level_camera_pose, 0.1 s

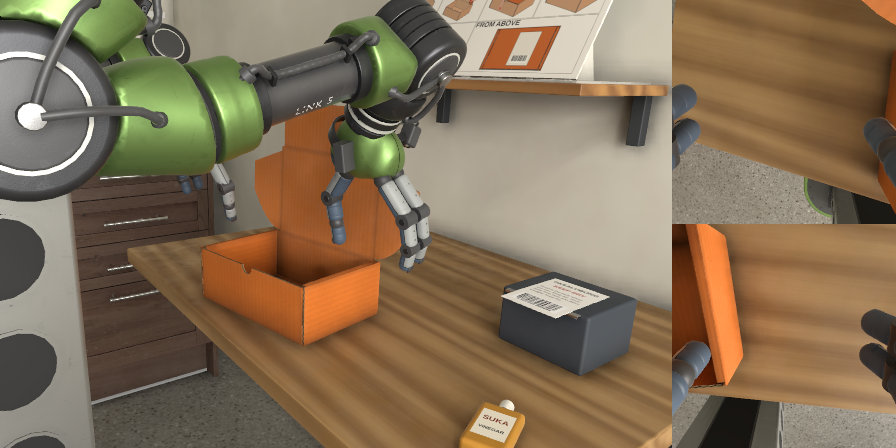R 50 194 639, 12 98 14, 73 0 -68, 94, tips 0 -56 146, 12 55 147, -12 56 147. L -204 207 918, 7 93 37, 68 23 -70, 104, tips 0 60 146, 12 -61 147, -12 -61 147. Base. Camera 1135, 1 26 97, 100 -3 0
R512549410512598514573500432094t500500500i500500500m500500500 L449552479507593537568523430104t500500500i500500500m500500500 B500500500

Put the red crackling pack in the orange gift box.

R513548409512599513573500432087t500507500i500495500m500495500 L449554493502591541564530429097t500496500i500504500m500504500
